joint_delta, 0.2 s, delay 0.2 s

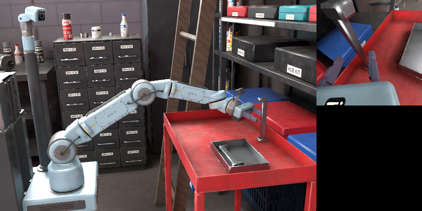R joints -3 54 -5 53 -97 61 -97, 839 -142 902, 56 -79 -24, -82 -58 1, 62. Torso joints 282. Base. Camera 286 -1366 1349, 13 95 -28, 99 -14 -4

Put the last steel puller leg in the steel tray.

R531553518409523464458466 B500500500
